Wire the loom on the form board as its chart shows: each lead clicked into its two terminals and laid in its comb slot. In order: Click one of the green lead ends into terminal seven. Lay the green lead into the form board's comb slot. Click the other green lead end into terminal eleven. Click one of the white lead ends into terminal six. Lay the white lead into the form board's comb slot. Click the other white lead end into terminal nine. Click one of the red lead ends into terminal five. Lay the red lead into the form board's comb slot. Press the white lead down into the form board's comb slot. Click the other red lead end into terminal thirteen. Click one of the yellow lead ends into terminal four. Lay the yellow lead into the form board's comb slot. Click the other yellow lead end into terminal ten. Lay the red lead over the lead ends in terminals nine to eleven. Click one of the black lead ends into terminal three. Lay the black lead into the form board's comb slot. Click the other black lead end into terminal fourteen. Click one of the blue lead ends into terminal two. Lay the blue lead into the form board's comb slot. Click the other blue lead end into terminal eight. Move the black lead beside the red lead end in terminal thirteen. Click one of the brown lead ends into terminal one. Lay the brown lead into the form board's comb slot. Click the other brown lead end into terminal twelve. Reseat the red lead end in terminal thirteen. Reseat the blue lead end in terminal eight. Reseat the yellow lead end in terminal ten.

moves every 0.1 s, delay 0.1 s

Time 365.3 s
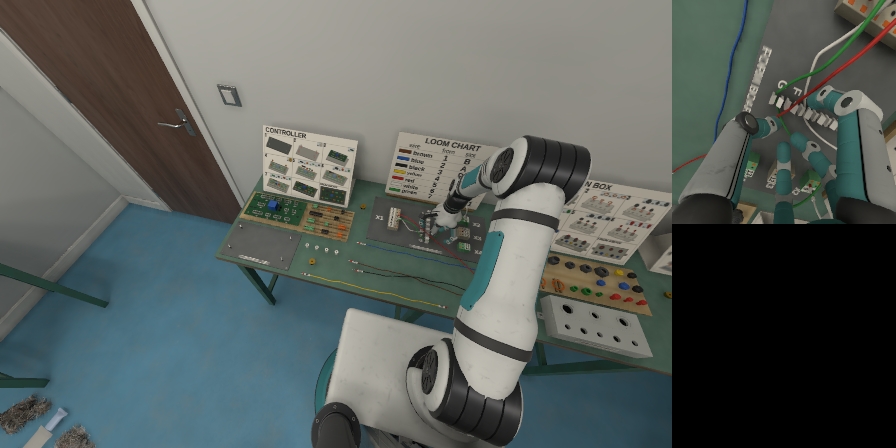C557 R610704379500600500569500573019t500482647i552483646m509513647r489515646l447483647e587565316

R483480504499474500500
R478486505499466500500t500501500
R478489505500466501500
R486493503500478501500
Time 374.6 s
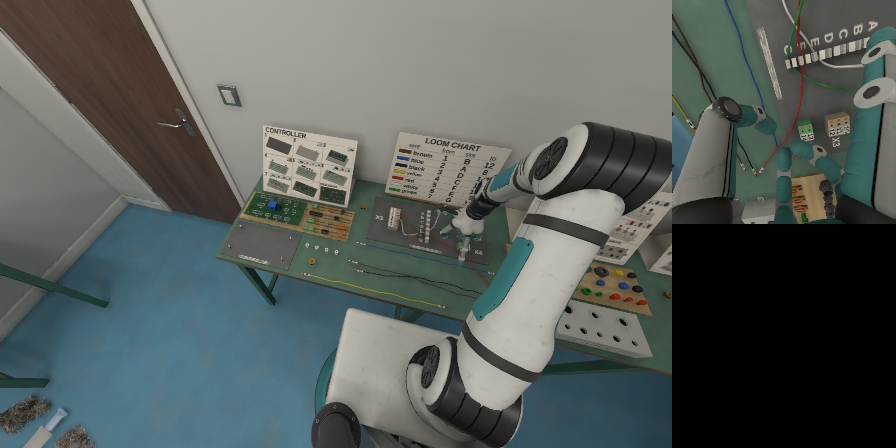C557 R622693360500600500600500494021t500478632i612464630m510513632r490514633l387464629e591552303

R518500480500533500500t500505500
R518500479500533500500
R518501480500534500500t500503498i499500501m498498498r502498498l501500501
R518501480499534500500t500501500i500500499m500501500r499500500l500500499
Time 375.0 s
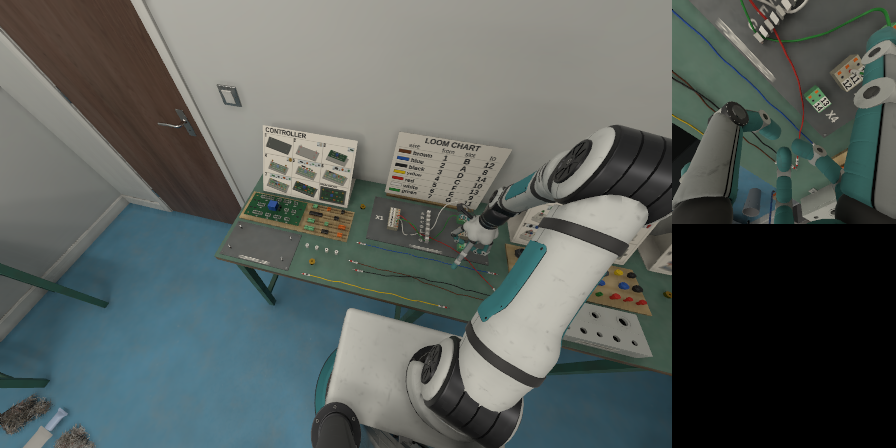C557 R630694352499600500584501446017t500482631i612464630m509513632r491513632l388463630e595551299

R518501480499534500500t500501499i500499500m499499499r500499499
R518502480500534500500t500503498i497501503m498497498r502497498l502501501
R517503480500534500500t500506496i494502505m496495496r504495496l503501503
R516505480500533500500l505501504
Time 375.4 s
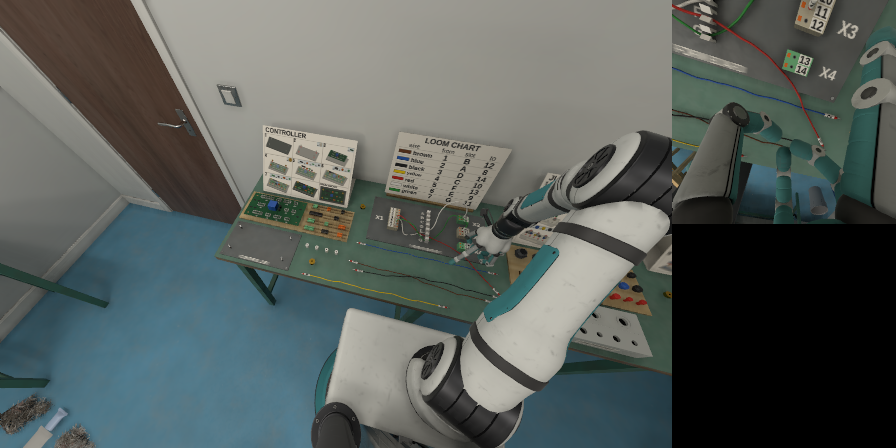C557 R637695345499600500553501415011t500485630i610464632m508511630r492510630l393465634e600551296

R515507481500533499500t500498503i503499497m502503503r498503503l493498494
R515510483500534499500l493498494
R514512484499534500500l495498495
R514514485500534500500r499502501l498499498
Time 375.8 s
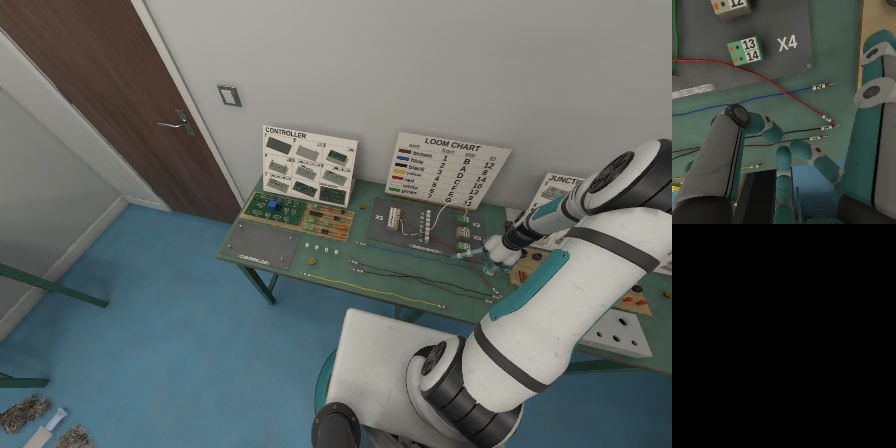C557 R643700338499600500505500400016t500483632i612464630m509513632r491513633l388464630e605553294

R514516485500534500500m501501500
R512517484500533500500
R512518486500532499500
R509519488500527499500
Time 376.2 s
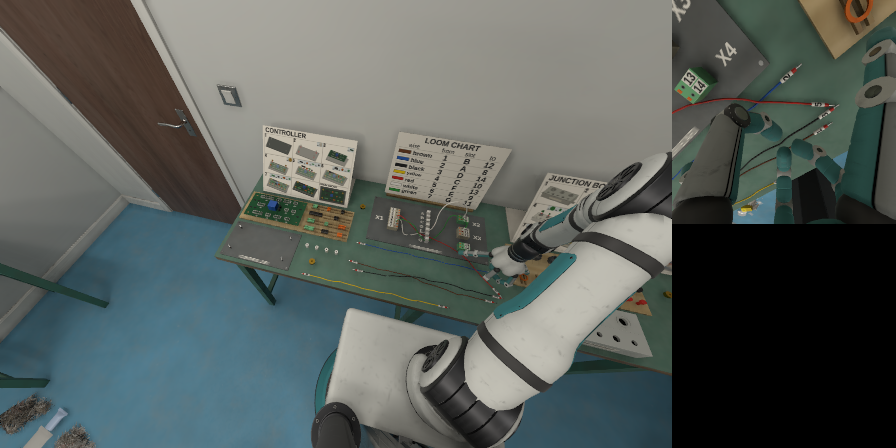C557 R650708331500600500451500413018t500483632i612464629m510514632r490513633l387463629e611558294

R506518491500519500500
R503510496500510500500
R501503498
hold
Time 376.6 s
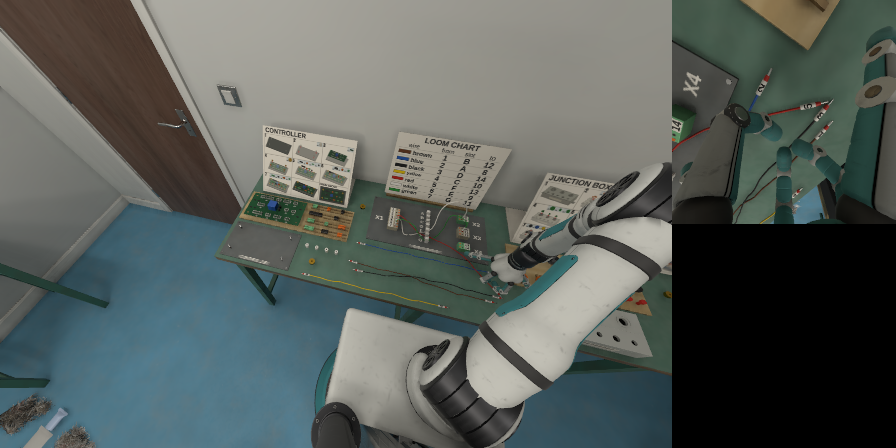C557 R651712330499600500440500420018t500483632i612464629m510514632r490514633l387463629e614561295

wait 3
R499499500
hold
R499499500
hold
hold
R500501498
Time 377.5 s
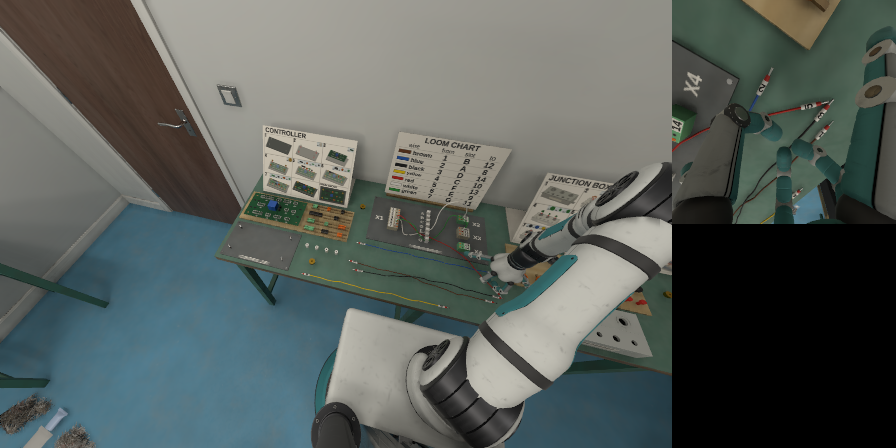C557 R651712330500600500441500420018t500483632i612464629m510514632r490514633l387463629e614561295

R506508493501503500500
R512516488503505499500
R512518487503506499500
R510515490503505499500
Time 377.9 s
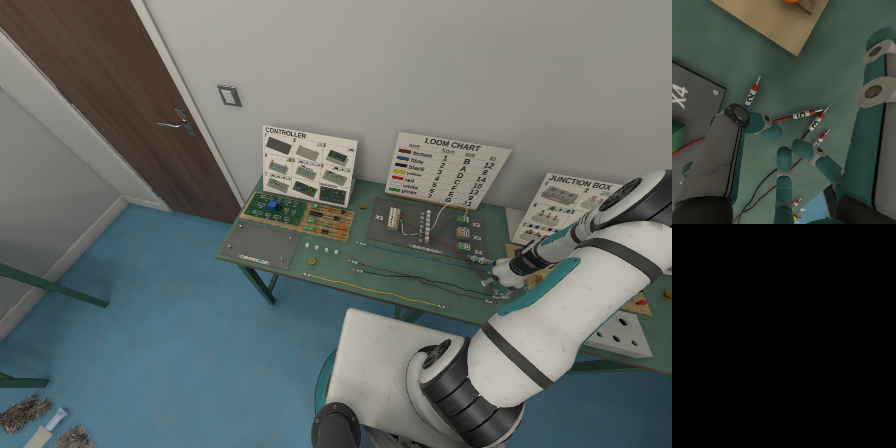C557 R655718326500600503436502423018t500483632i612464629m510514632r490514633l387463629e618565294

R505512494
R502509497
R500508498
R500507499
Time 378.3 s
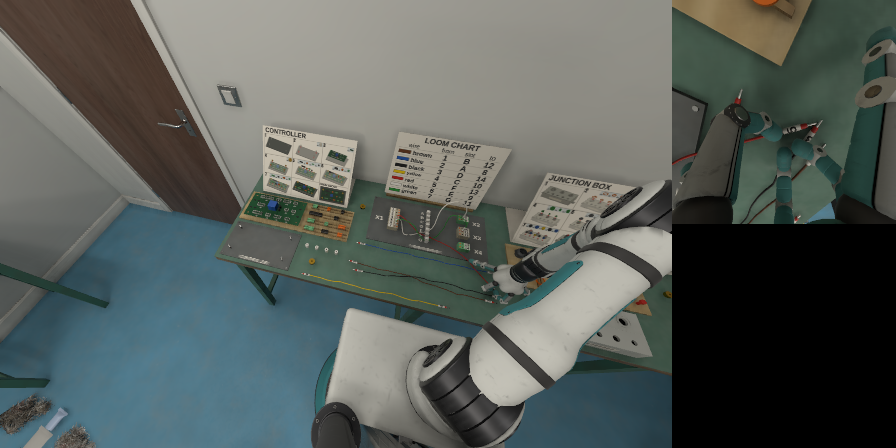C557 R657723325501600505434504425018t500483632i612464629m510514632r490514633l387463629e621569294

R499506499
R499504499
R501502500
R504501500m501501502
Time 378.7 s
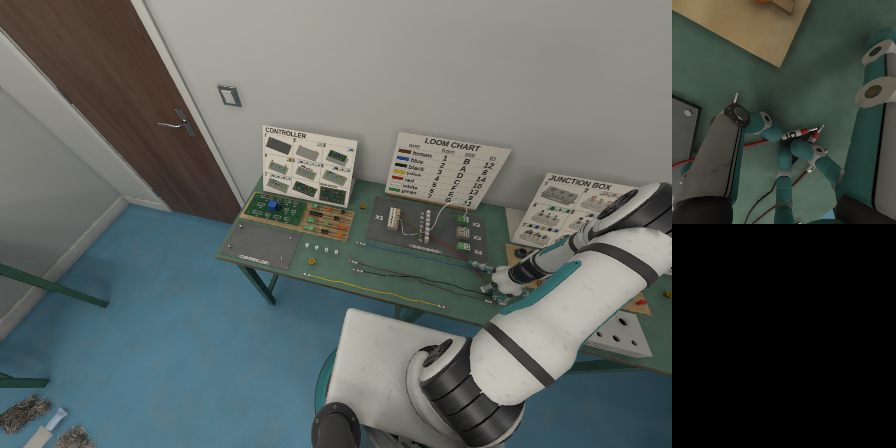C557 R657725325501600504434504425017t500483632i612464629m509513631r490514633l387463629e622570295

R505501499
R506501499m502502503
R506501499m503502503
R505501498m504502504
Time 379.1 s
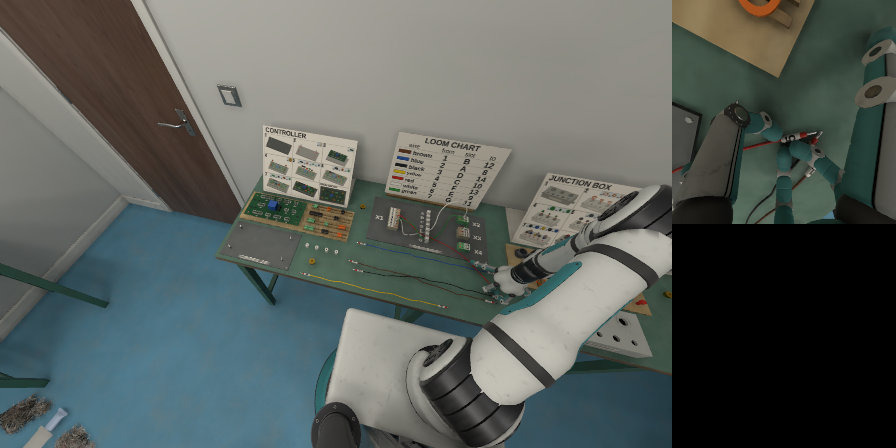C557 R660725325501600504434504425016t500483632i612464629m507513631r490514633l387463629e623571294

hold
R499502497m505502504
Rm506502504
hold
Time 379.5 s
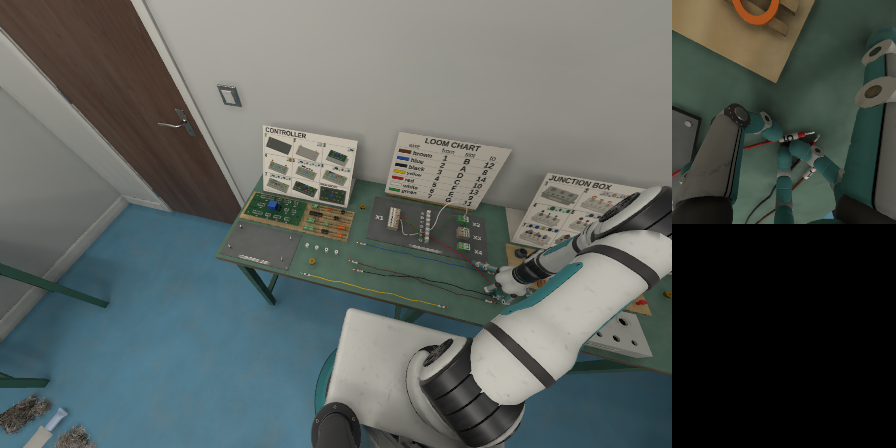C557 R660725325501600504434504425016t500483632i612464629m508512632r490514633l387463629e623571294

Rm506503504
Rm506504504
hold
Rm507504504
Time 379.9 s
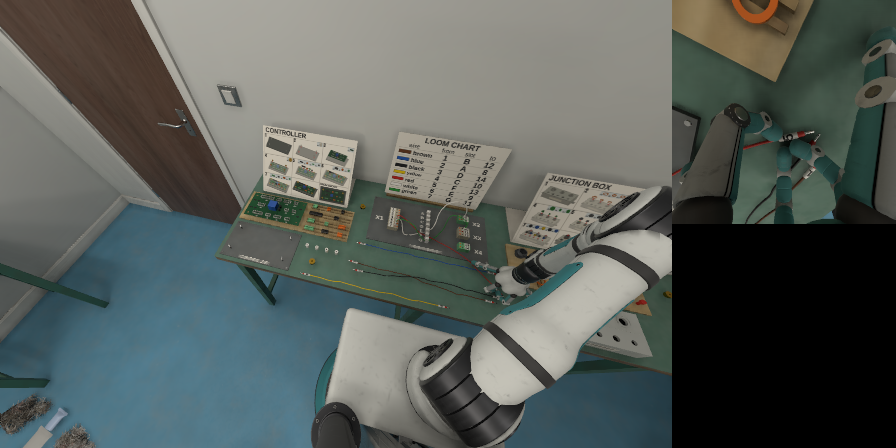C557 R660725325501600504434504425016t500483632i612464629m508512632r490514633l387463629e623571294

hold
Rm507505505
hold
Rm507505505
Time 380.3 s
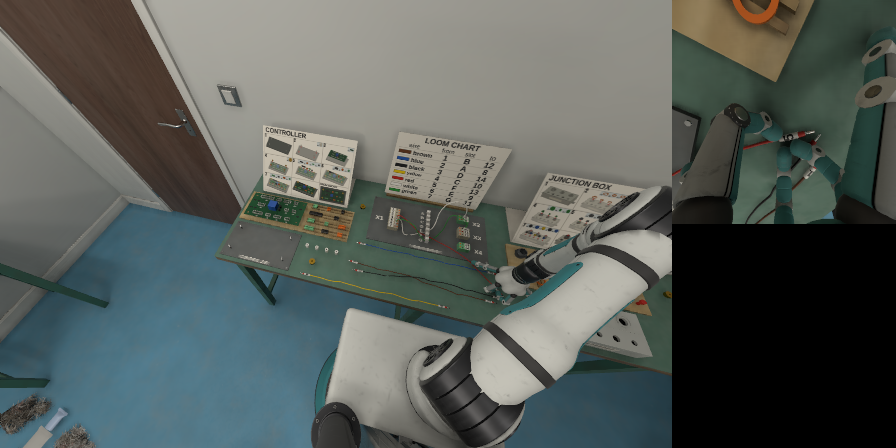C557 R660725325501600504434504425017t500483632i612464629m509513632r490514633l387463629e623571294

R500502499
R501501500m508505505
R501500501
R502501502
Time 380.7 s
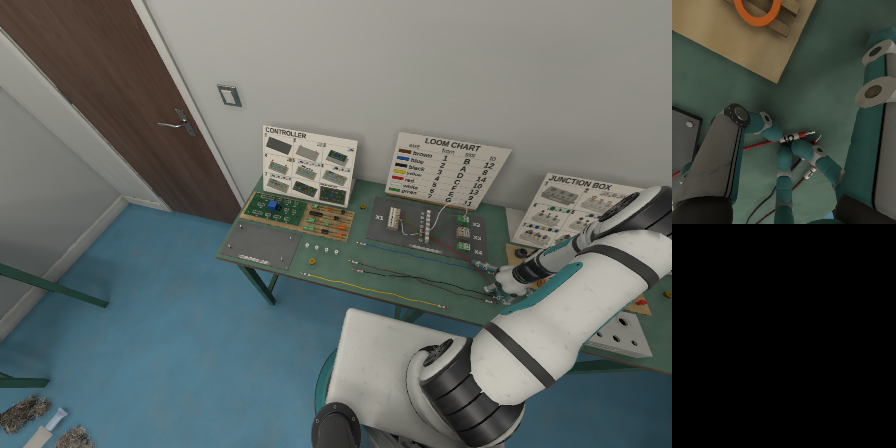C557 R660724325501600504434504425019t500483632i612464629m512515634r490514633l387463629e623571294

R503501504
R504501504m504503503
R503501504m502501502
R503501504
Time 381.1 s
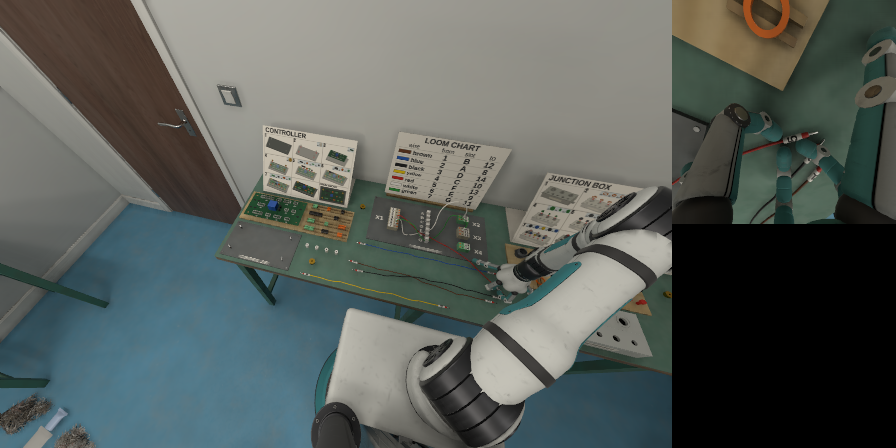C557 R662724327501600504434503425022t500483632i612464629m514518636r490514633l387463629e623572295

R503501504m500498500
R501501501m499497499
R499501498501501500500m499497499
R500501495501504500500m498497499
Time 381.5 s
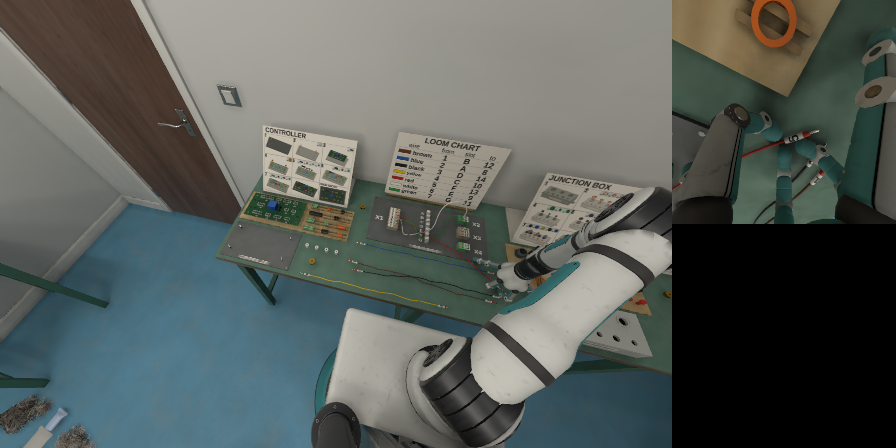C557 R663725328501600504434504425020t500483633i612464629m513515635r490514633l387463629e623573295

R501501495500505500500m498498499
R500501497500503500500
R499500498
Rm500501500
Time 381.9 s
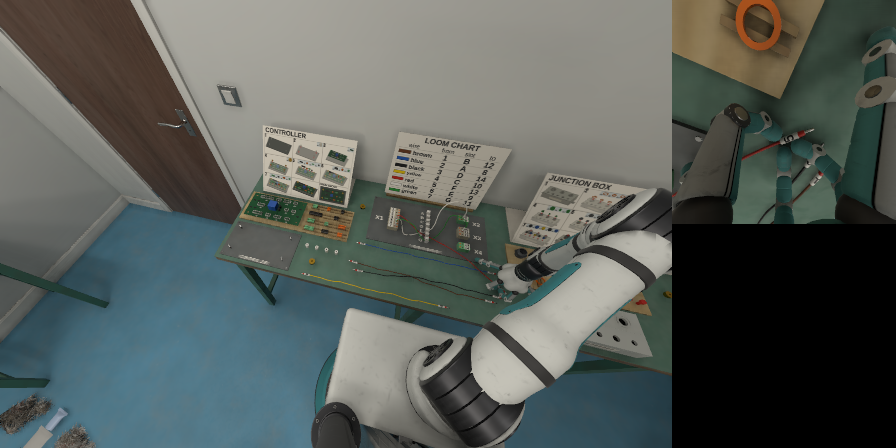C557 R663725327501600504430504428017t500483633i612464629m510512633r490514633l387463629e624573295

Rm500502500
R499500499
Rm500503501
hold
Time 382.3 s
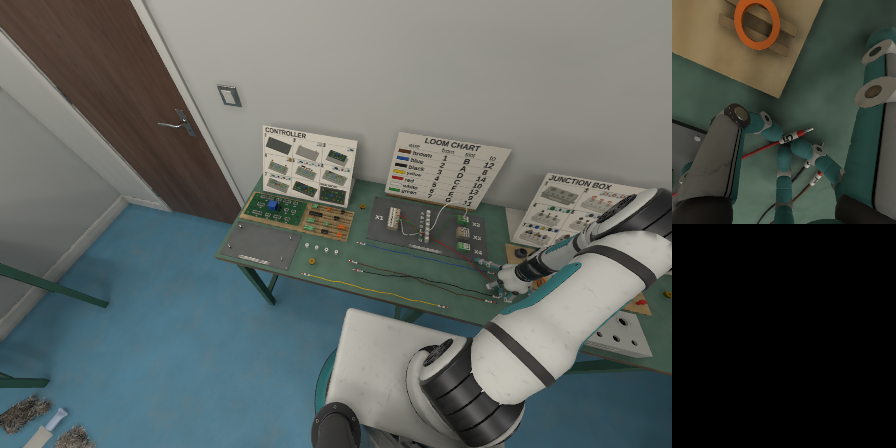C557 R663725327501600504430504428017t500483633i612464629m510512632r490514633l387463629e624573294

Rm500503501
hold
Rm500503501
R498499498501503500500m500503502
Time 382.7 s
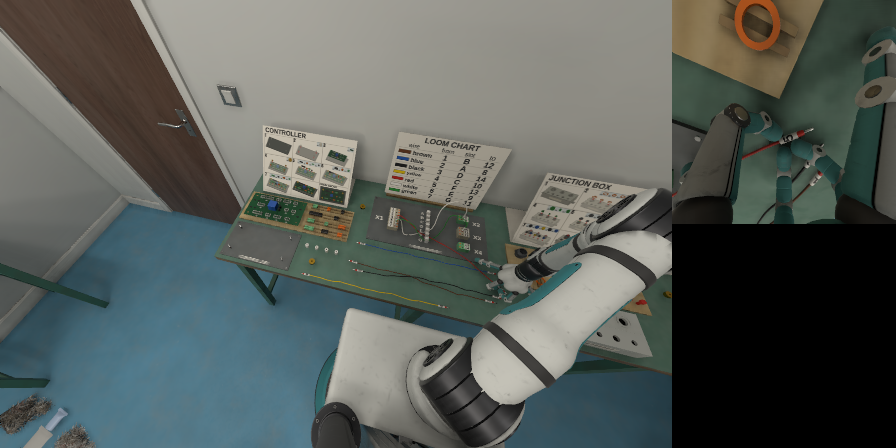C557 R663725327501600504430504428017t500483633i612464629m510513632r490514633l387463629e624573294

R496499496500505500500
R497499495500504500500m501503502
R500500496
R502501497
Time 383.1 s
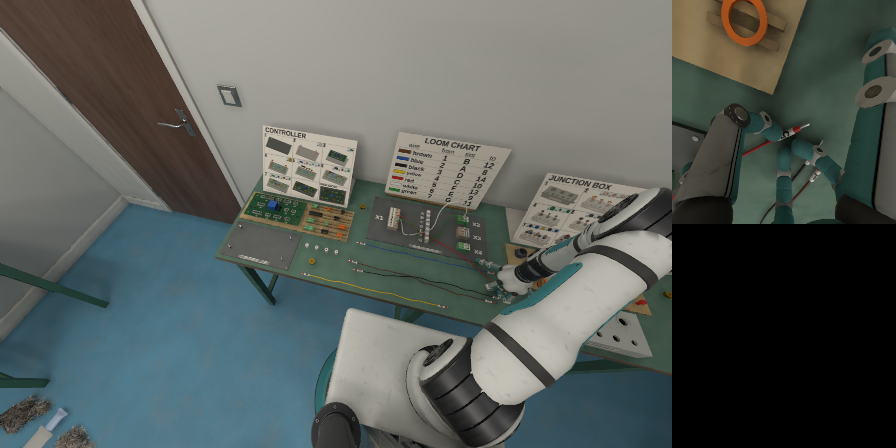C557 R663725325501600504427503432018t500483633i612464629m509515633r490514633l387463629e624572294

R502502497
hold
hold
Rm504501502
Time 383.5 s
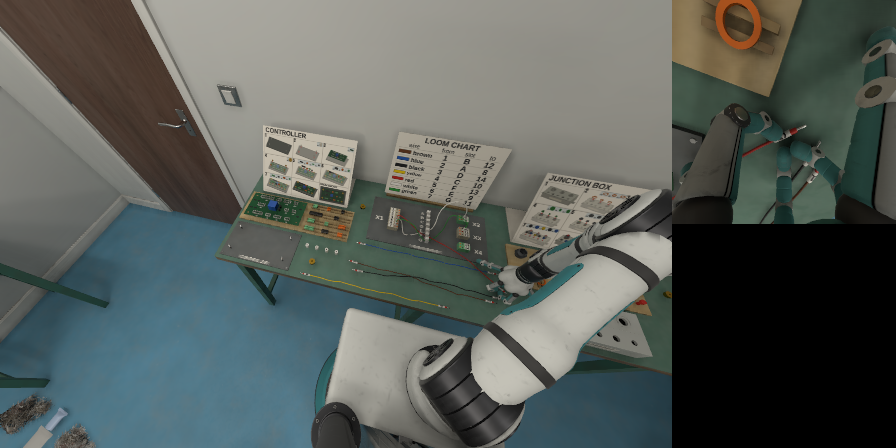C557 R663725325501600503427503432017t500483633i612464629m507515632r490514633l387463629e624572294

hold
Rm505501502
hold
hold
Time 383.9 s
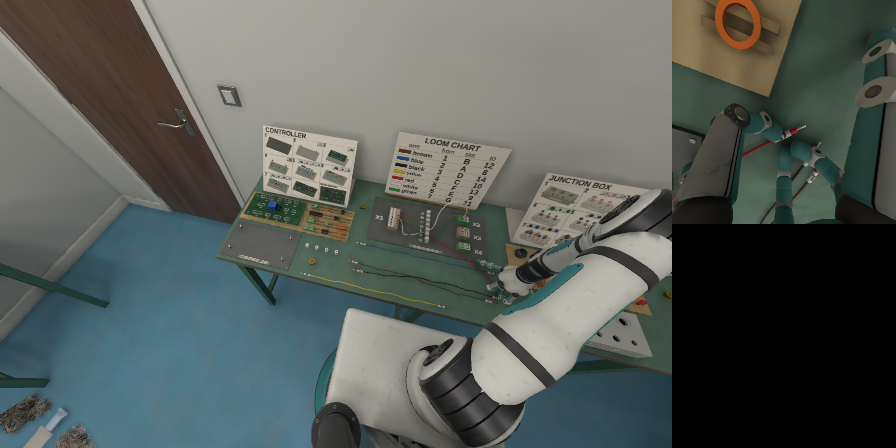C557 R663725325501600503427503432017t500483633i612464629m508514632r490514633l387463629e624572294

Rm505501503
hold
hold
Rm504501502
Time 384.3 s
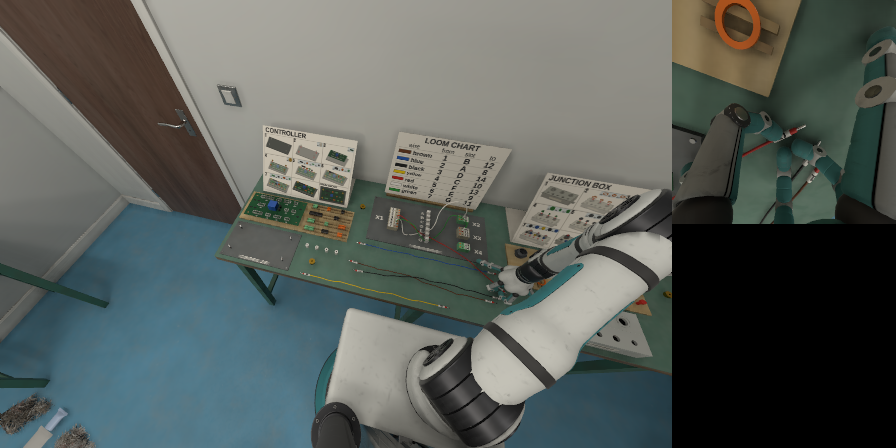C557 R663725325501600503427503432018t500483633i612464629m510514633r490514633l387463629e624572294

Rt500502500m500498501r502498500
Rt500505500m497496500r503496500
Rt500505500r503496500
Rt500505500m497496500r503495500
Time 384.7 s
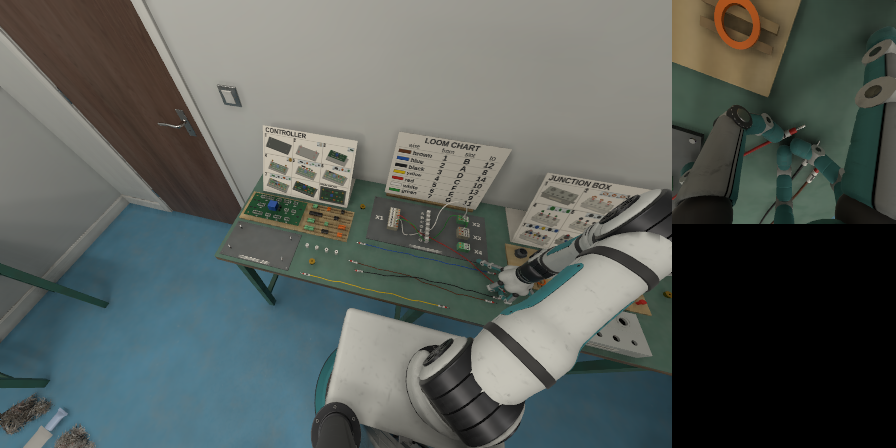C557 R663725325501600503427503432010t500487633i612464629m508510632r493511633l387463629e624572294

Rt500505500m497496500r503495499
Rt500505500r504495499
Rt500500499m500501500r505495501
Rt500502498i500500501m499498498r503498497
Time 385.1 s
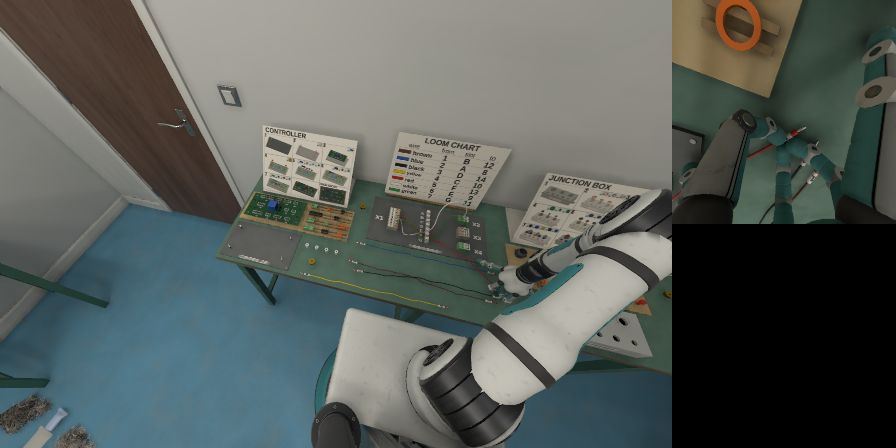C557 R663725325501600504427503432004t500490633i612464629m506509634r494507635l387463629e624572294

Rt500504497i495502504m497497496r503497495l504501503
Ri494502505r502498496l507502506
Rt500504497i493502506r503497496l506502505
Ri497501503l506502505
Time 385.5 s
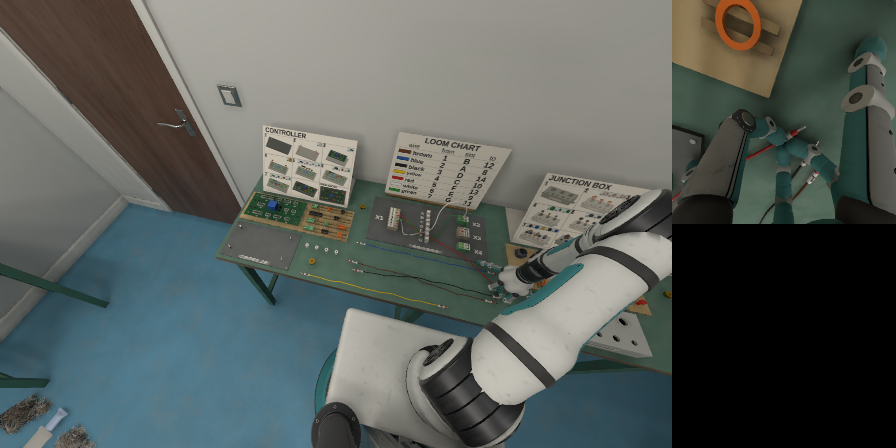C557 R663725325501600504427503432004t500490633i606466635m506509633r494508634l392465634e624572294

Ri497501503l506502505
hold
Ri496501503m498497498l506502505
hold
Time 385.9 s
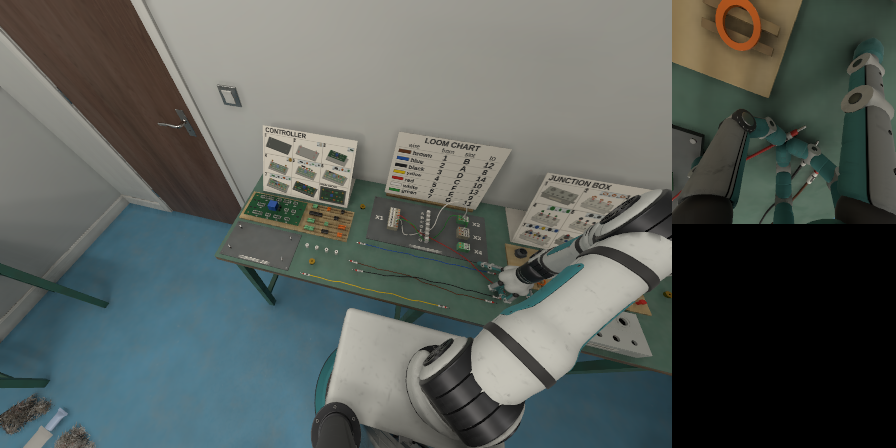C557 R663725325501600504427504432004t500490633i605466636m506509633r494508634l397467638e624572294

hold
Rl501500501
hold
hold
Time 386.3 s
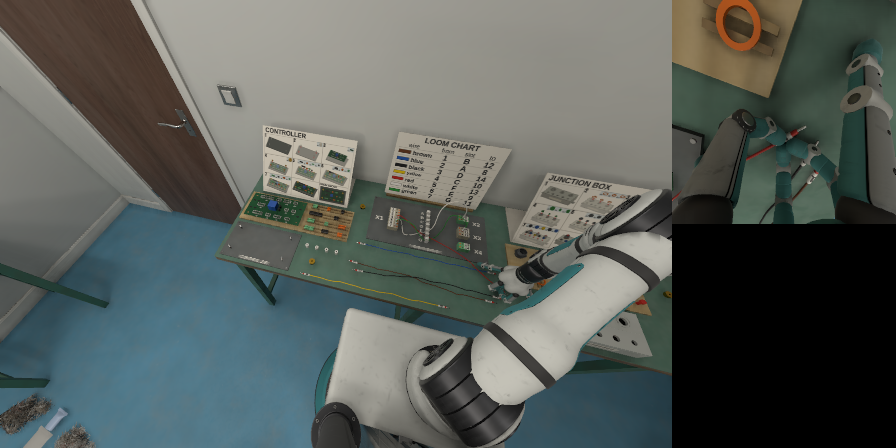C557 R663725325502600504427504432004t500490633i605466636m506509633r494508634l397467638e624572294

R499501499
R499498499
R499494499
R499491500t500503498
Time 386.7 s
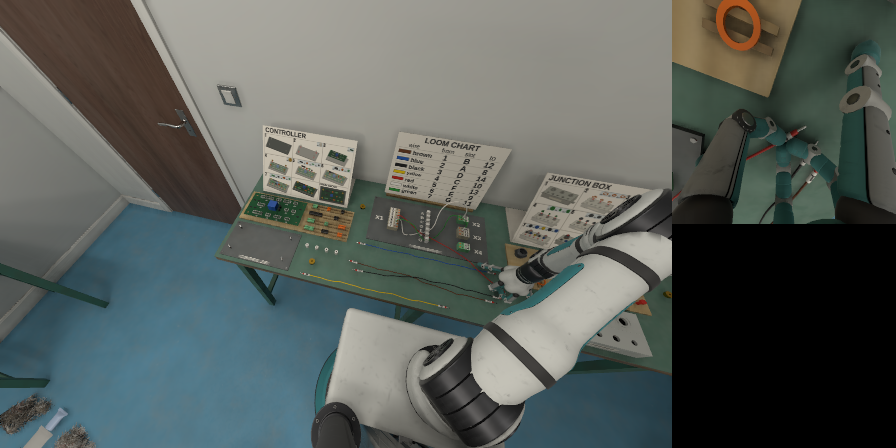C557 R663723325501600504427504432005t500490633i602467639m506509633r494508634l399467639e624571293

R499489500
R498484501500497500500
R497479503500491500500
R496477504501481501500
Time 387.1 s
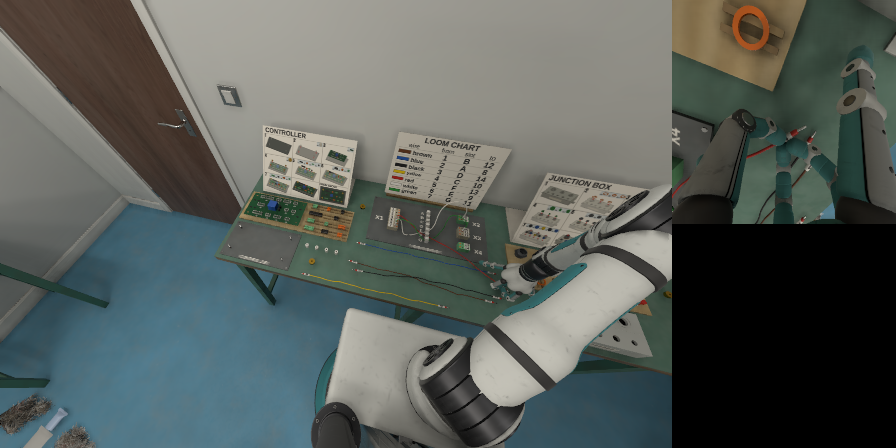C557 R662718326501600504431504428005t500490633i601467640m506509633r494508634l399468639e621567292

R496477504501473501500
R495480504501469501500
R494483506501468501500
R493486509501467501500
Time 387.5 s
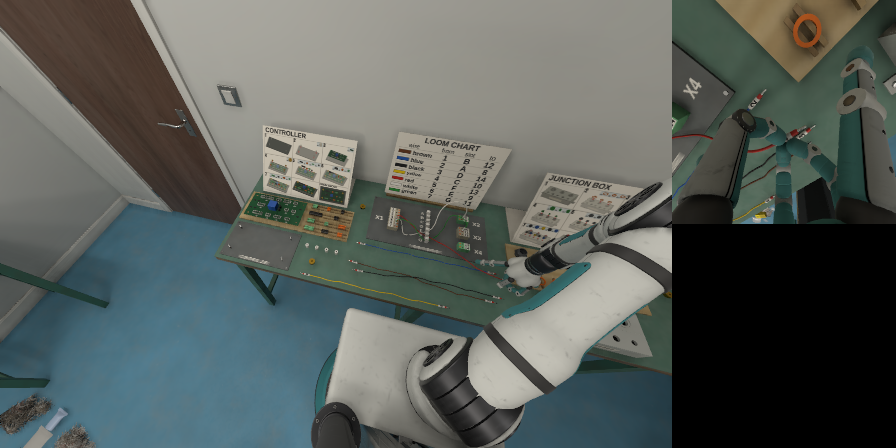C557 R660708328497600505474504404005t500490633i600467640m506509633r494508634l399467639e618561290

R491489511501467501500
R489494513501468501500
R488497514500468501500
R486500515500468501500
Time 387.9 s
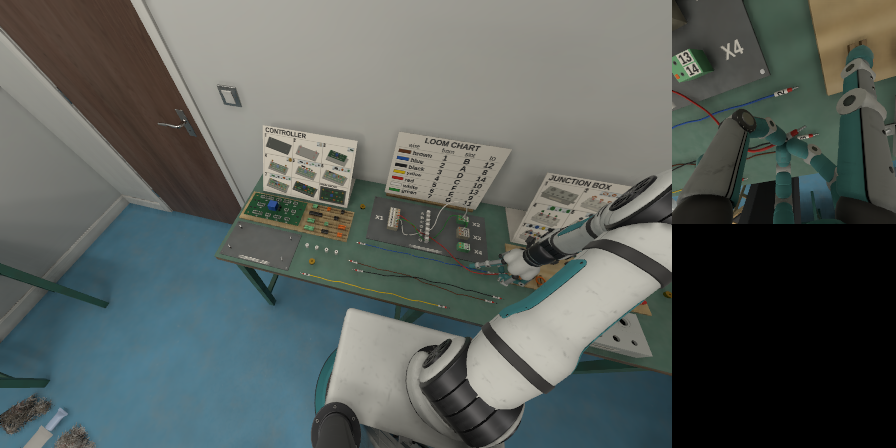C557 R656706333494600504516505401005t500490633i600467640m506509633r494508634l399467639e615560293

R486501517501468501500
R486502517500469501500
R486503517500469501500
R486505517500468502500
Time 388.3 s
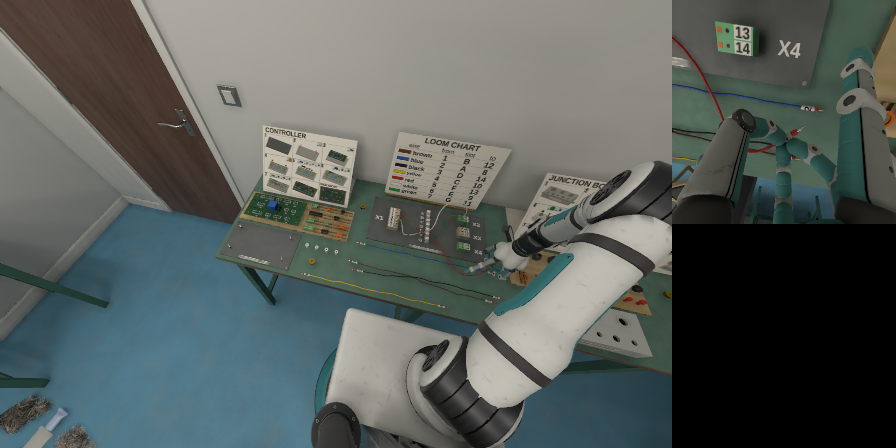C557 R650707341492600500560505420005t500490633i600467640m506509633r494508634l399467639e613563298

R486506515500468502500
R488508515500469501500
R488510514500469501500
R488512514500468501500
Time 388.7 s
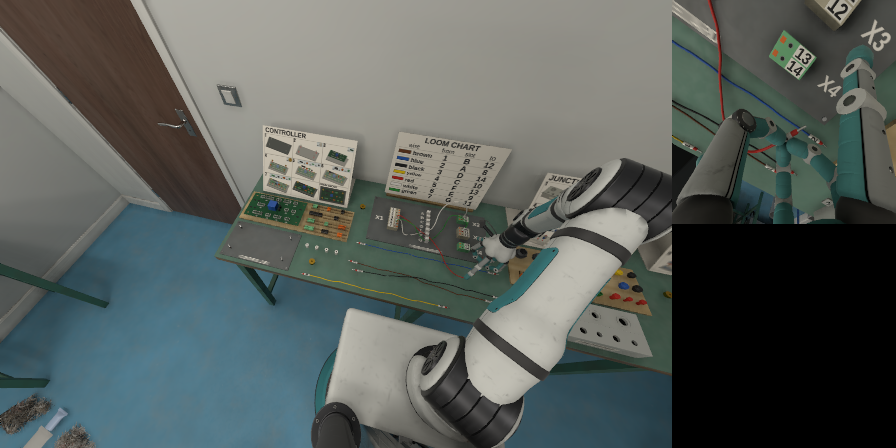C557 R645711348490599495590506456005t500490633i600467640m506509633r494508634l399467639e611567304

R488513513500469500500
R490515511500475500500
R493515507500482500500
R496511503499490500500
